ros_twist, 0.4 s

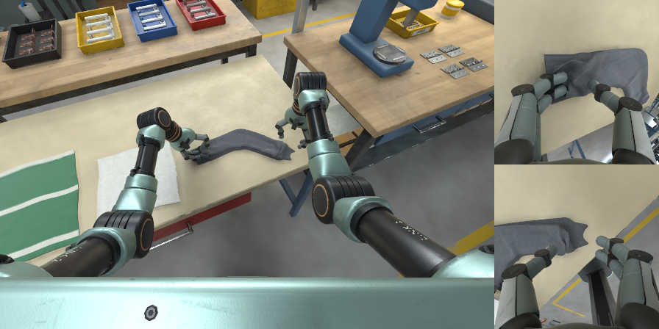R 617 -159 884, 1 3 -100, -44 -90 -3, 58, tips 0 -38 145, 12 37 146, -12 37 147. L 607 173 827, 21 -39 -90, 42 -79 44, 30, tips 0 25 145, 12 -22 146, -12 -23 146. Base. Head 0 58. Camera 123 0 1509, 53 0 -85, 0 -100 0

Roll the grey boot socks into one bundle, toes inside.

right_twist: {linear: {x: 0.000, y: 0.001, z: 0.000}, angular: {x: 0.00, y: 0.00, z: 0.00}}
right_gripper: {position: 0.058}
right_thumb: {thumb_x: 0.000, thumb_y: 0.000, thumb_z: 0.000}
right_index: {index_x: 0.000, index_y: 0.000, index_z: 0.000}
right_middle: {middle_x: 0.000, middle_y: 0.000, middle_z: 0.000}
left_twist: {linear: {x: -0.035, y: 0.068, z: 0.074}, angular: {x: 0.02, y: 0.00, z: 0.00}}
left_gripper: {position: 0.041}
left_thumb: {thumb_x: 0.000, thumb_y: 0.010, thumb_z: 0.000}
left_index: {index_x: 0.000, index_y: -0.014, index_z: 0.001}
left_middle: {middle_x: 0.000, middle_y: -0.009, middle_z: -0.001}
cmd_vel: {linear: {x: 0.000, y: 0.000}, angular: {z: 0.000}}
head: {pan: 0.00, tilt: 0.00}
